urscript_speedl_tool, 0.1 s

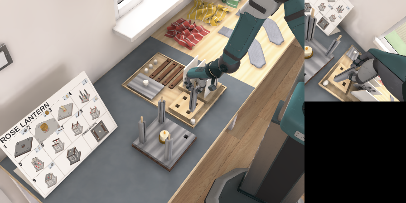R 166 1003 890, 1 100 2, -79 0 61, 19, tips 16 30 124, 24 64 125, 6 63 126. Base. Camera 1197, -1 77 64, 100 1 0

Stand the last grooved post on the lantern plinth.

speedl(in_tool([0.003, -0.019, 0.002, 0.00, 0.00, 0.00]), a=5)
rq_move(245)
set_thumb([0.000, 0.000, 0.000])
set_index([0.000, 0.000, 0.000])
set_middle([-0.002, 0.012, 0.004])
set_base([0.000, 0.000, 0.00])
